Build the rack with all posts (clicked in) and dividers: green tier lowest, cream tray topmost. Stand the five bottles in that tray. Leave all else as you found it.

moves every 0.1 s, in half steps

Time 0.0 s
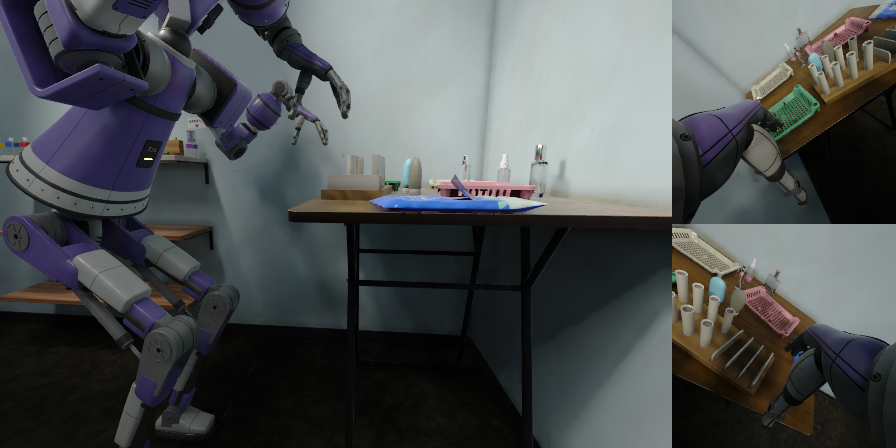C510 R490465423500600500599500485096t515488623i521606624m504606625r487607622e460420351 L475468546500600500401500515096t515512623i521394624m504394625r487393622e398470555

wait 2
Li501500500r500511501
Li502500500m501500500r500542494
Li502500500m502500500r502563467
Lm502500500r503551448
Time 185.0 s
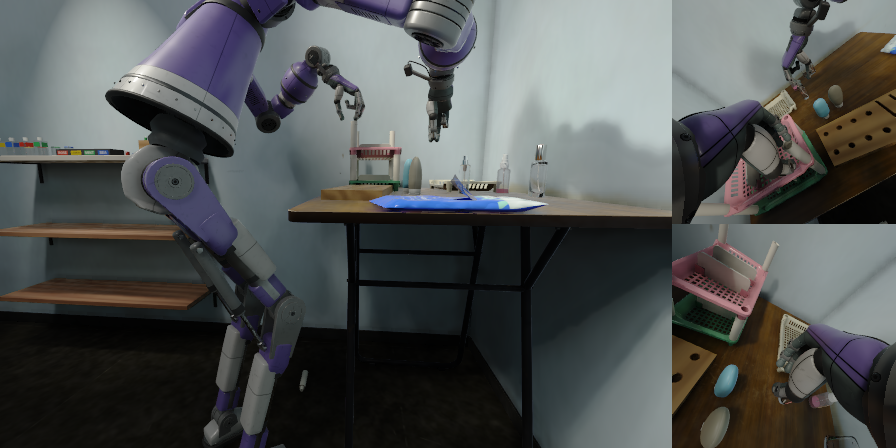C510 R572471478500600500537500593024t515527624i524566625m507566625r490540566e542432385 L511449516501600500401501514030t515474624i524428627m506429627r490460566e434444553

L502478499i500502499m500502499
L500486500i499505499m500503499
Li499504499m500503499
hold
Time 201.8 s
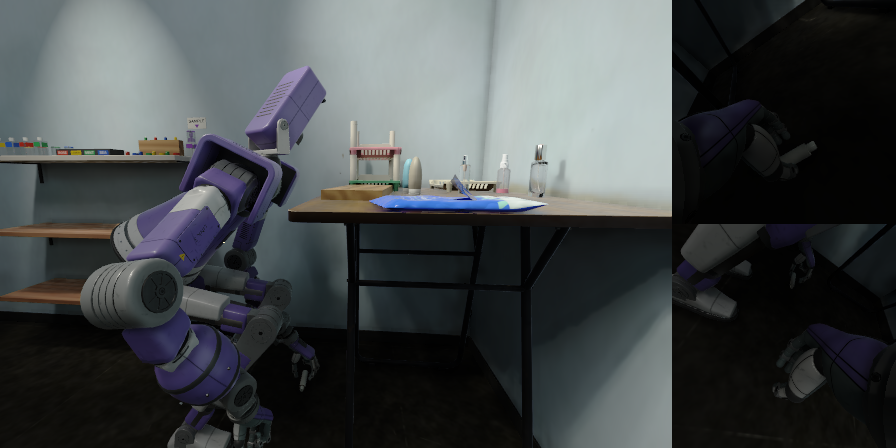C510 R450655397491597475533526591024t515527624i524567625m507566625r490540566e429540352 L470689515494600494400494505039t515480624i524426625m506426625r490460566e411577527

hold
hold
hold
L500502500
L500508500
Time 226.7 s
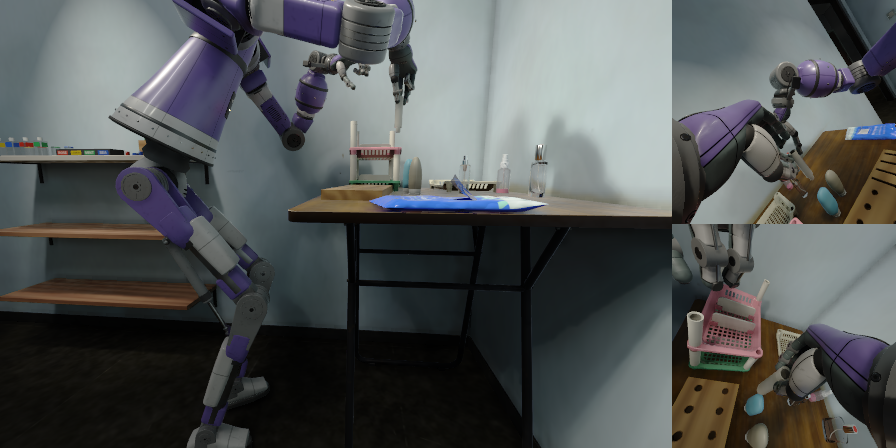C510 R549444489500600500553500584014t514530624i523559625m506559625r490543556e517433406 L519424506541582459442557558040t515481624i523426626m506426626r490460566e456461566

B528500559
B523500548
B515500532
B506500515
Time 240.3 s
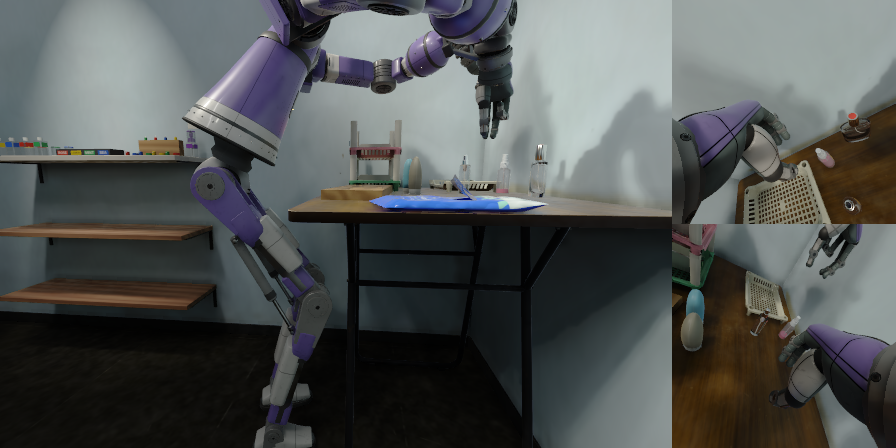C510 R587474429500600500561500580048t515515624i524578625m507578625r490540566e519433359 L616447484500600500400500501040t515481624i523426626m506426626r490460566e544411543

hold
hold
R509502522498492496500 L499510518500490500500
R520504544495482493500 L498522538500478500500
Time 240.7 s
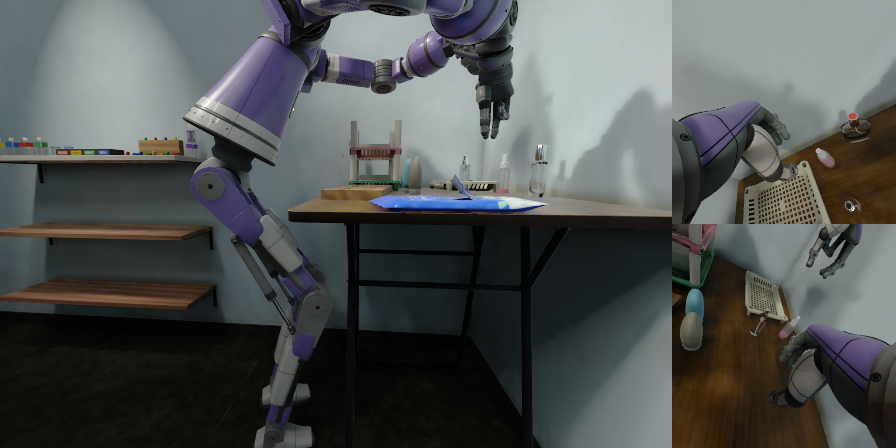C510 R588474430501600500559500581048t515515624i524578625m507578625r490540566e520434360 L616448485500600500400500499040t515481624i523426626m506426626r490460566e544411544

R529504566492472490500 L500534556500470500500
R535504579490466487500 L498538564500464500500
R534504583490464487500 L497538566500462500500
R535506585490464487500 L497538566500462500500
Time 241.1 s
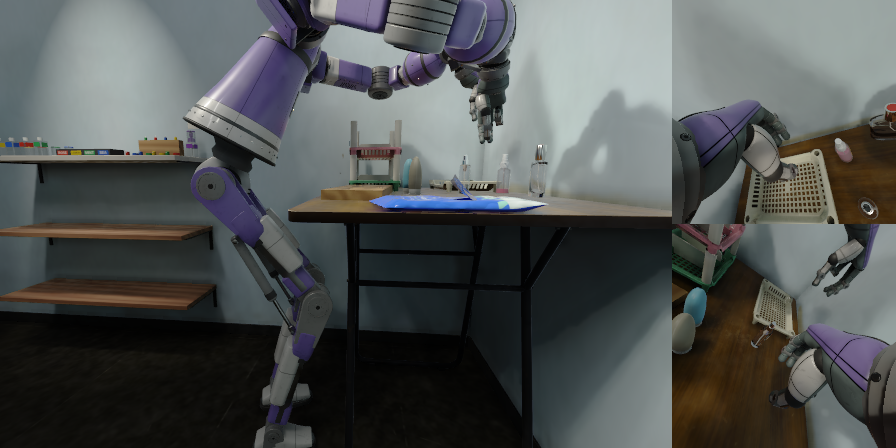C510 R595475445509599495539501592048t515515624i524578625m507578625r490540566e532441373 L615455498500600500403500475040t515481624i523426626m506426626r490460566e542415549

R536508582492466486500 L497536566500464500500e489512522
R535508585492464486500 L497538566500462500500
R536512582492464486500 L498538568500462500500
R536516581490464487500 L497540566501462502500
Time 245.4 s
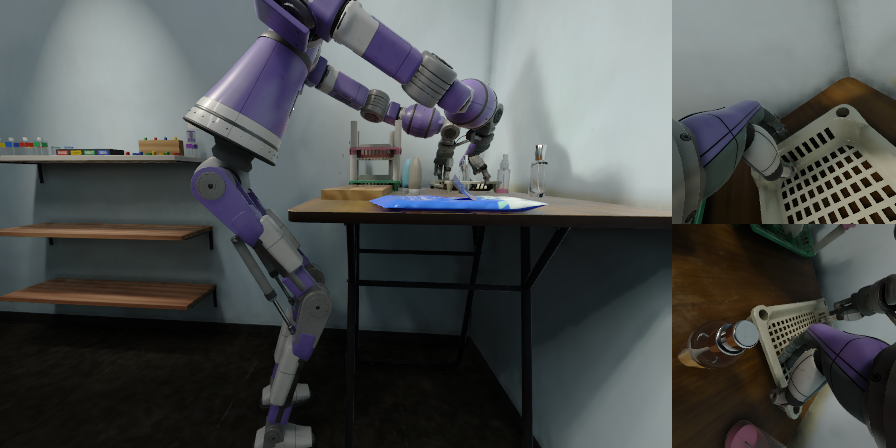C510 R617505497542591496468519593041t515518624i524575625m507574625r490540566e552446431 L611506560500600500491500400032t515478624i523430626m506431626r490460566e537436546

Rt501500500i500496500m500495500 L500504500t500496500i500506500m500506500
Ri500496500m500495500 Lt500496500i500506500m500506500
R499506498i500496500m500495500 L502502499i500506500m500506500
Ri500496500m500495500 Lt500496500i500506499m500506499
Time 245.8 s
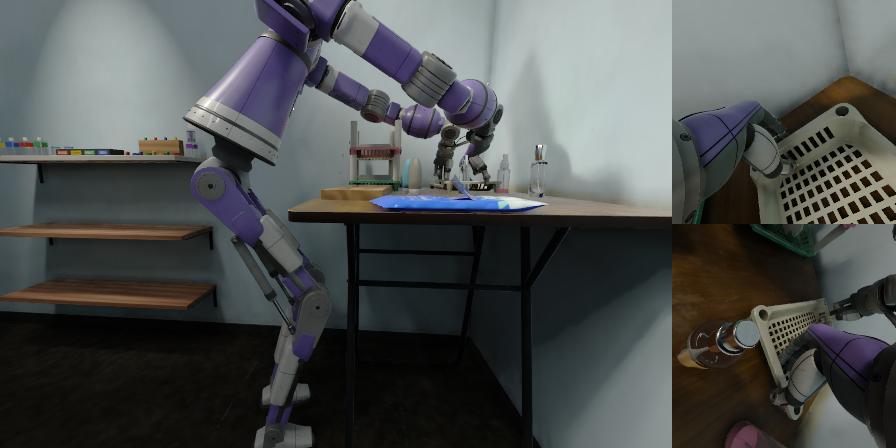C510 R617506497542591496468519593037t515517624i523570625m507568625r490540566e552446431 L611506560500600500491500400021t515474624i523437626m506438626r490460566e537436545

Ri500496500m500495500 Lt500496500i500506499m500506499
Rt500501500i500502500m500495500 Lt500501500i500505500m500506500
Rt500501500m500495500 Li500499500
Rm500495500 Lm500505500
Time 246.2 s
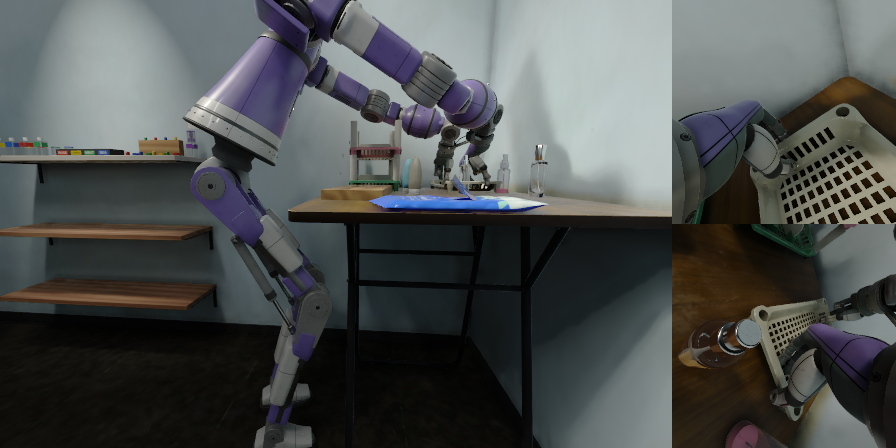C510 R617506497542591496468519593035t515516624i523570625m507562625r490540566e552446431 L611506560500600500491500400018t515475624i524440625m506444626r490460566e537436545

Rm500495500 L500500500m500506500
Ri501502501m500495500 Lt500495500i500502500m500502499
Rm500495500 Lt501489498i499505499m500503498r500500498
Rm500495500 Lt501484496i499508498m500505496r500500497
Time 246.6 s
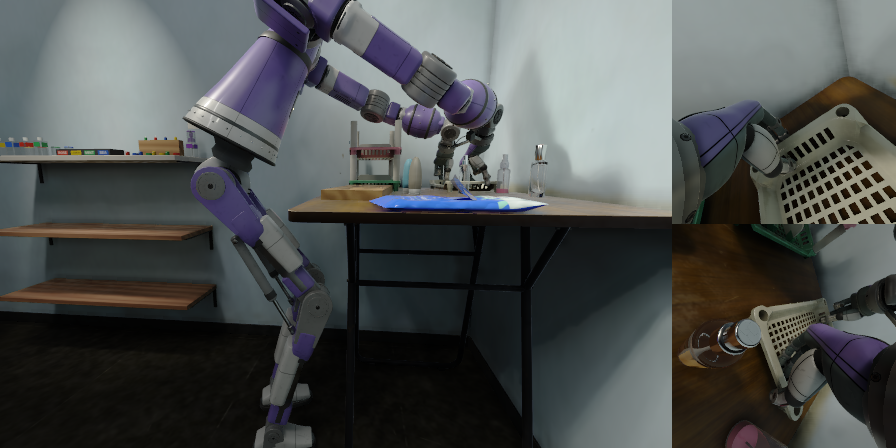C510 R617506497542591496468519593032t515516624i523570625m507557626r490540566e552446431 L611506560500600500491500400015t515473625i523441625m506445626r490459565e537436545

Rt500504500i500501500m500499499 Lt501484496m500506496
Rt500510499i500498500m499497498r500500499 Lt501484496i499507498m500507497r500500497
Rm499497498r500500497 Lt501485496i499507498r500500497
Rt500511499i500496500m499495498 Lm499507497
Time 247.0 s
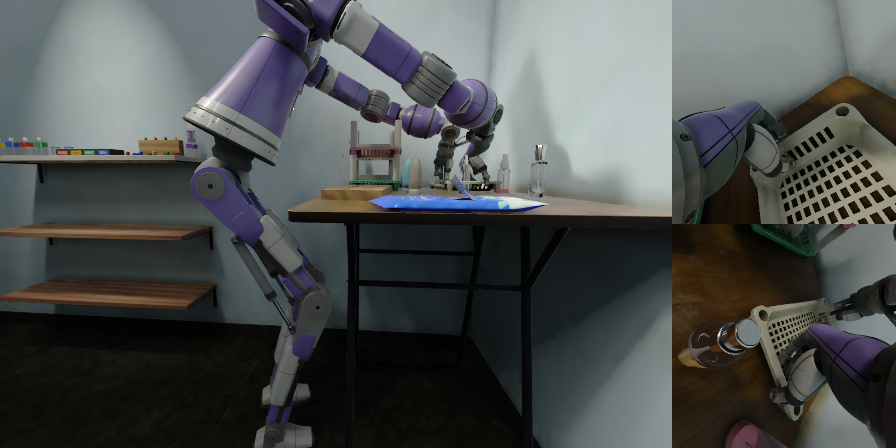C510 R617506497542591496468519593029t515518624i523570625m506556625r490540564e552446431 L611506560500600499491499400013t515471624i524441625m507446625r490459561e537436545

Rt500511498i500495499m500495498r500500497 Lr500500497
R499502498t500513498i500494499m500494498r500500497 L501496502
R499486498t500514497i500493498 L500480500
R496464495498502501500t499515497r500500497 L499460498502502499500r500499497
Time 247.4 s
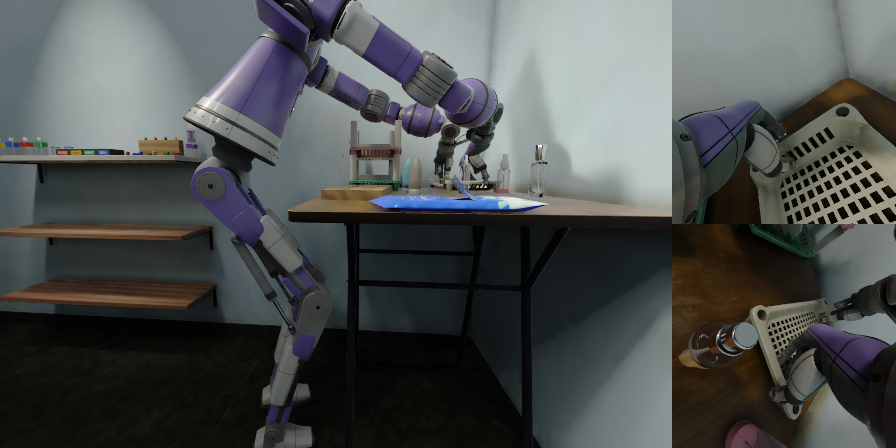C510 R617504497542591496468519593026t518520624i523569625m506555625r490540561e552446430 L611504560500600499491499400012t515471624i523442625m506446625r490459559e537435546

R483442490500510500500t498515497i499492498m500494497r500501497 L502440490502510499500
R464430482498518501500e500498433 L506430482500518500500
R453428476498524501500t498515497i500495499m500494497r500501498e501496428 L509426475500524500500r500499499
R453430476498524501500 L510428472501526502500
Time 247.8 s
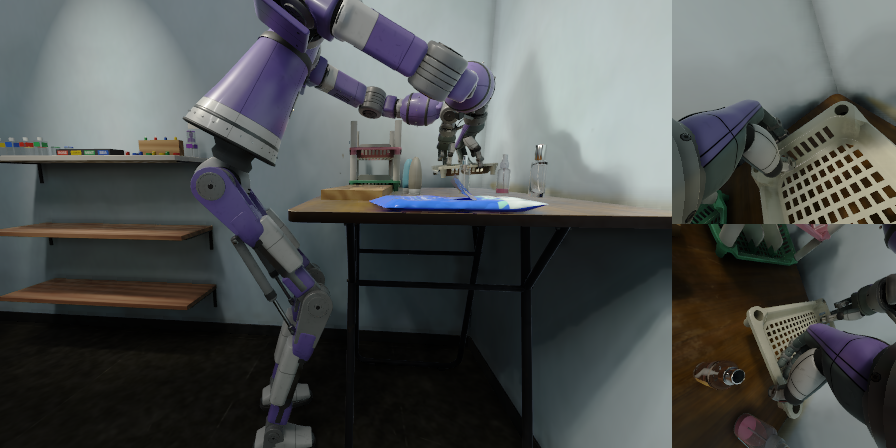C510 R610490492541591491481519596024t519521624i523567625m506554624r490541557e553445419 L613489556500600499477500403012t515471624i523442625m506446625r490458556e535431554

R452430479498524501500 L510430472501526502500e500464522
R452428479498526501500r500501499 L510430472500526500500
R453428481498526501500 L509428470500526500500
R454430482498524501500 L509428468500524500500
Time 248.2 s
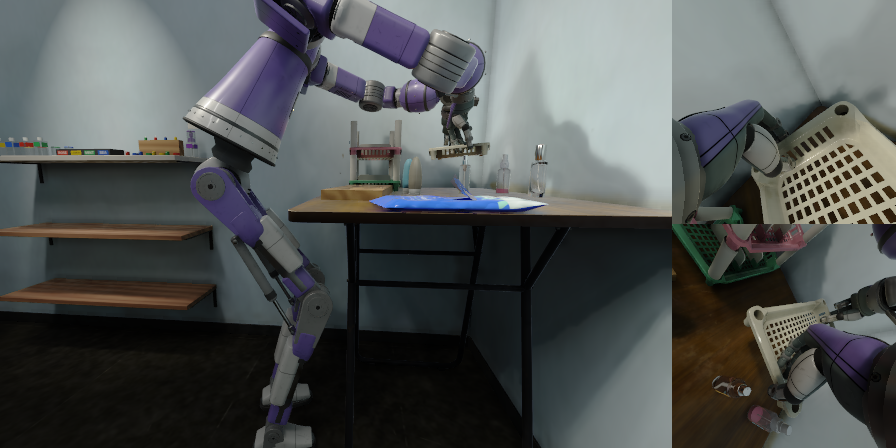C510 R600475488539591483499519598023t520522624i523567625m506553624r490542556e552444409 L615475550500600499460499408012t515471624i523443625m506447625r490458556e535424558

R454430484498524501500 L508428466500524500500
R454428484498526501500 L507428465502526499500
R455428486498526501500 L507426465502526499500e507464501
R455428486498526501500 L508428462500526500500e506460500
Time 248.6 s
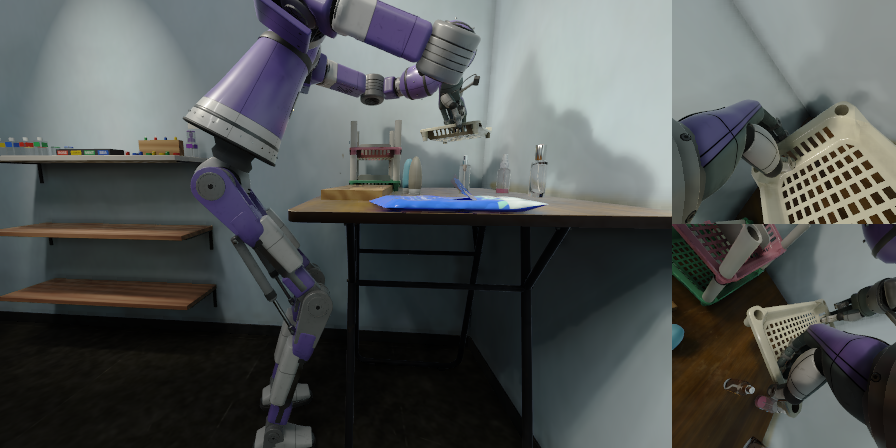C510 R591460484536590477517518597023t520522624i523567625m506553624r490542556e554440407 L616460542500600500444500417011t515471624i523443625m506447625r490458556e536418559

R456428488499526503500 L508428462500526500500
R456428488497526503500 L505428461500526500500
R457430490496524502500e522458517 L505428461500526500500
R458430492496524502500e526440511 L505428461500526500500
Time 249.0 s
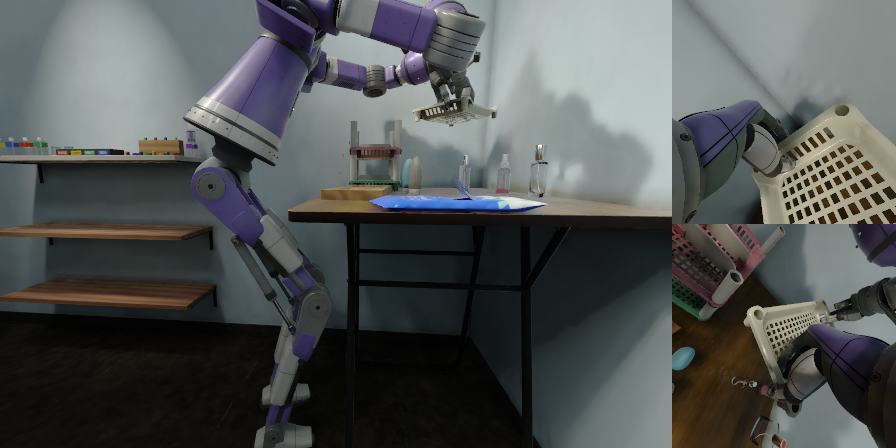C510 R581445482531591471534518592023t520522624i523567625m507554624r490542556e557434409 L617445534499600499429499429011t515472624i523443625m506447625r490458556e537410559

R466442492497520503500e523434503 L503440466502520499500
R476456495497516503500e518442501 L502454473502516499500
R486476497e509466501 L502474484
hold
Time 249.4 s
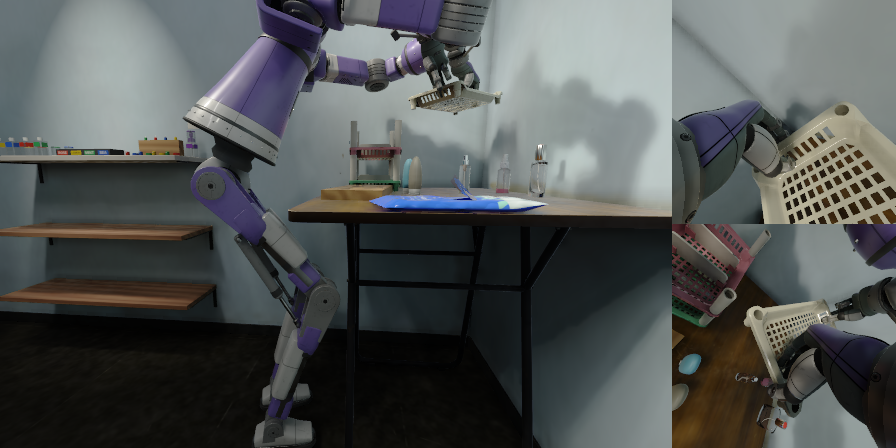C510 R577437481527591467543519588023t520522624i523567625m507554624r490542556e560423410 L618437529499600500423499436011t515472624i523443625m506447625r490458556e539405557

hold
hold
R500500500498500501500 Lt502485496m500505498r500499500 B499500501
B495498508
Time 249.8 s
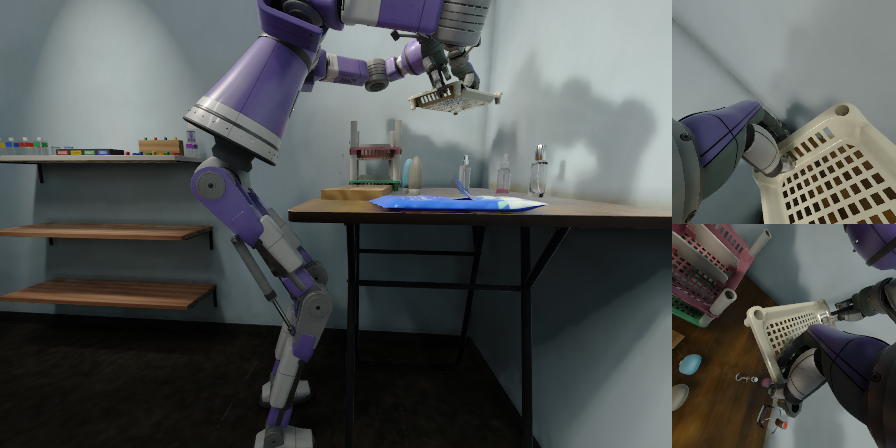C510 R577437481527591467543519588023t520522624i523567625m506554624r490542556e560423410 L618437530499600500423499436011t515471624i523443625m506447625r490457556e538405557

B488493521
B479487537
B471482551
B464478562
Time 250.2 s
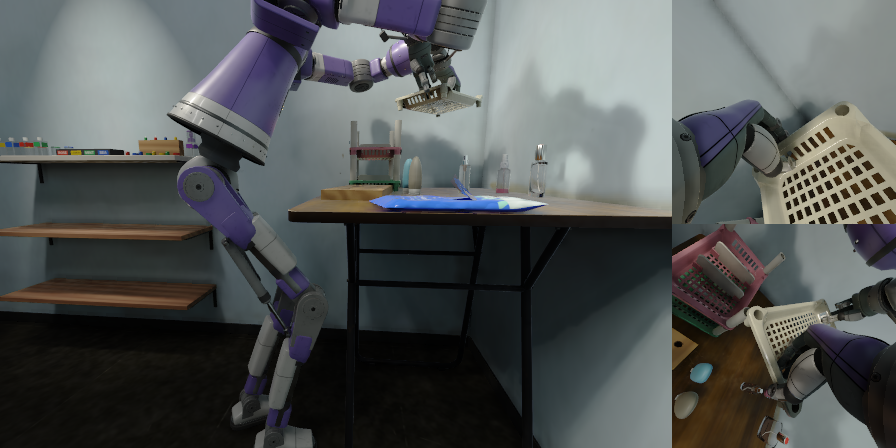C510 R567437487531591471532519593023t520522624i523567625m506554624r490542556e559423414 L602437540499600500431499428012t515471624i523443625m507446625r490457556e523405558

R497498497 B459476570
B457474575
B457473577
B459474573
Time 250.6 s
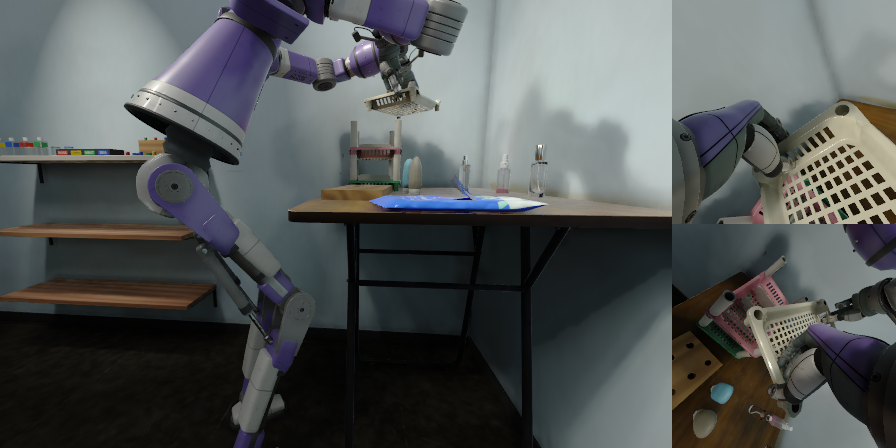C510 R545437495536590478512519597023t520522624i523567625m507554624r490542556e553423422 L568437554500600499448499415012t515472624i523443625m507446625r490457556e489405555

B462476568
B467479559
B474484546
R503502501499500503500 B482490531
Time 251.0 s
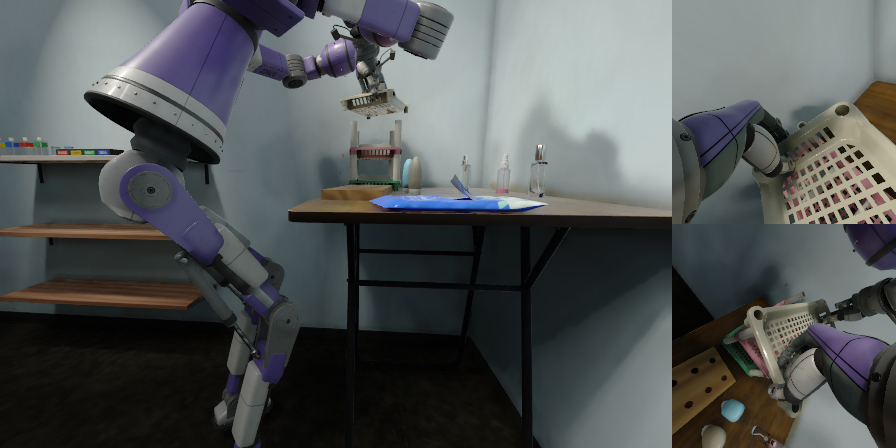C510 R529437497540590484497519598023t520522624i523567625m507554624r490542556e548423427 L542437559500600500462500408012t515472624i523443625m507446625r490457556e461405547

B491495516
Li499504499m499506497
hold
hold
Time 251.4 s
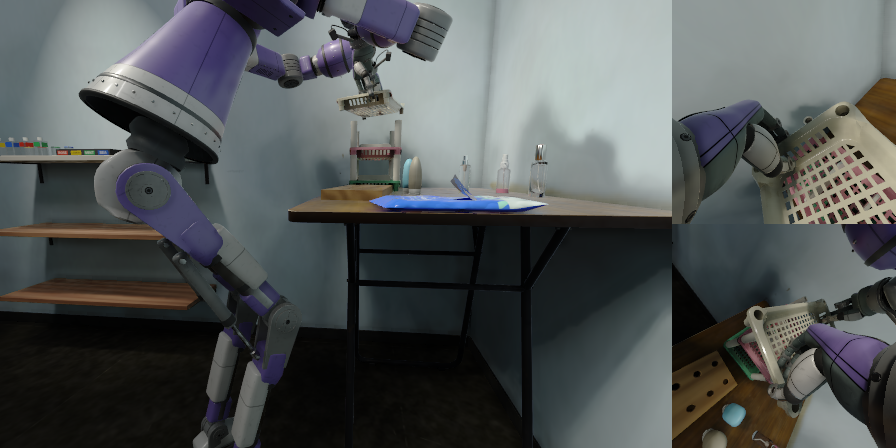C510 R528437498539591485495519598023t520522624i523567625m507554624r490542556e547423428 L540437560500600499463499407012t515472624i523443625m506447625r490457556e457405546

hold
hold
hold
hold
R513504516498490501500e504488494 L493502520500490500500
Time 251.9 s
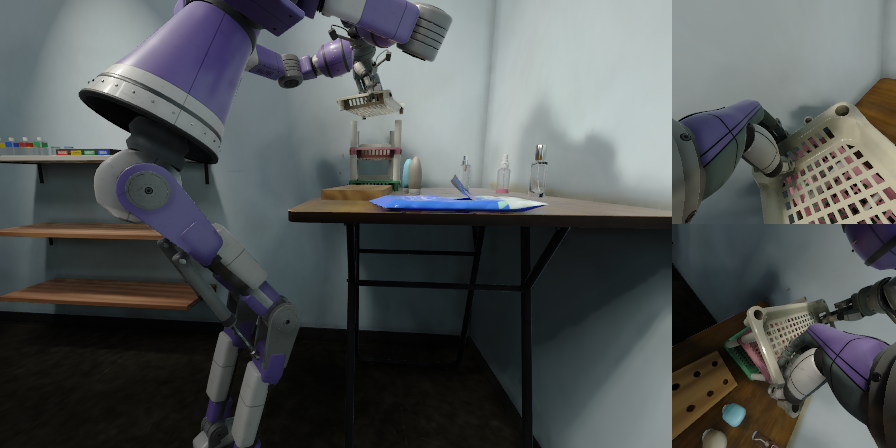C510 R527437498539591485495519598023t520522624i523567625m507554624r490542556e547423428 L540437560500600499463499407012t515472624i523443625m506447625r490457556e457405546

R529506533498480501500e508480488 L486504540500480500500
R541508548498474501500e505486496 L482508555500474500500
R544508553498470501500e502494504 L480510560502470499500
R541508552500472500500 L480508556502472499500
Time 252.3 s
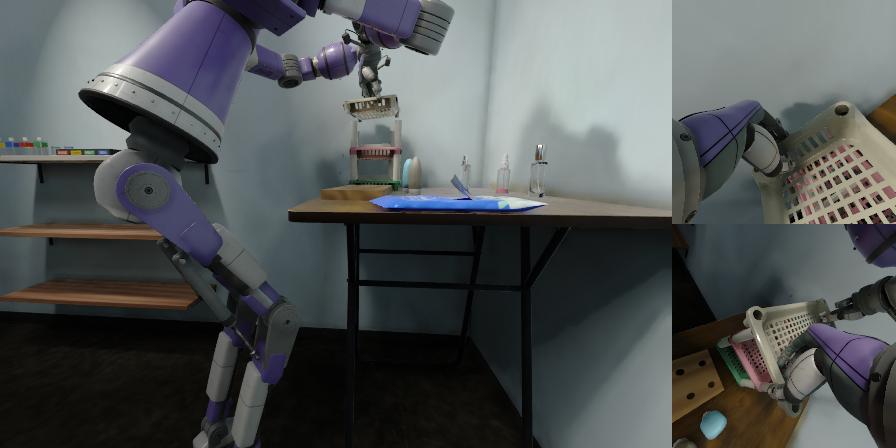C510 R535439507541591491478519596023t520522624i523567625m506554624r490542556e548420427 L536439570500600499480499402011t515471624i523442625m506446625r490457556e457405546

R535506542500476500500 L483506544502478499500
R521508526 L491506525503486501500
R508508510498494501500 L498506510
R501506502 L501504502
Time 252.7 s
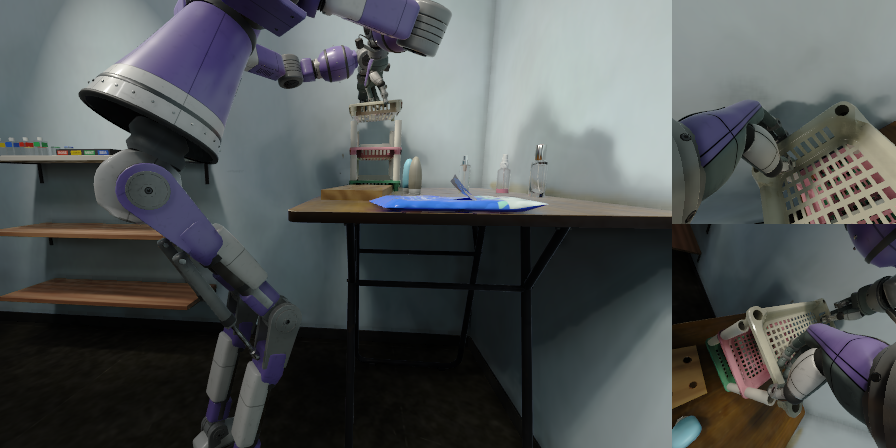C510 R539440513541591496468519593023t520522624i523567625m507554624r490542556e548420429 L534440576500600499491499400012t515471624i523442625m506446625r490457556e457406546

R500504500 L500504500
hold
hold
R499500498
hold
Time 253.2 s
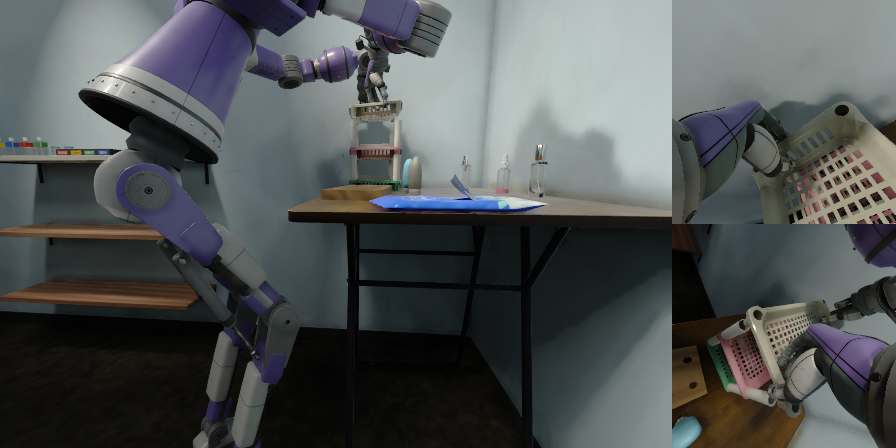C510 R539441513541591496468518593023t520522624i523567625m507554624r490542556e548421429 L534441576499600499490499400012t515471624i523442625m506446625r490457556e457406546

Lt501485496
hold
R503502501497498503500 L503504501500500504500
R505502502494498511500 L505510502496500512500
R508508503493500514500 L505516502495498513500
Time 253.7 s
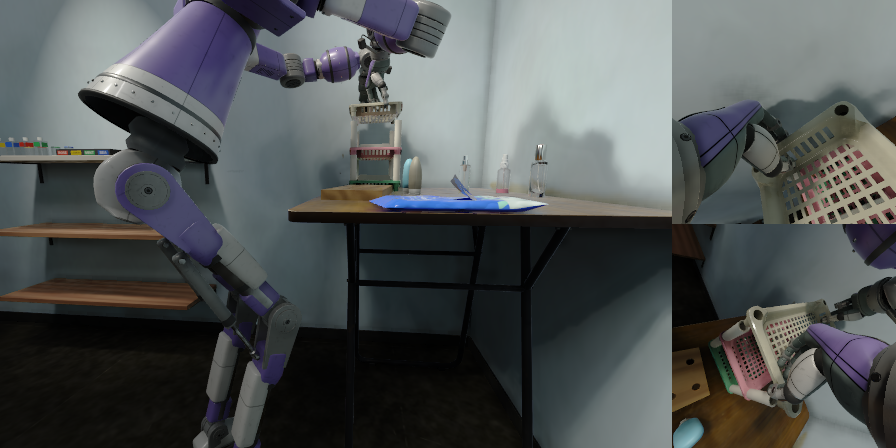C510 R540441513536593494467519592023t520522624i523567625m506554624r490542556e547421429 L534442576494600497491497401011t515471624i523442625m506446625r490457556e459406544

R505514502 L505520502
R501518502 L501520502501500502500
R500518500 L500520500
R500518500 L500518500
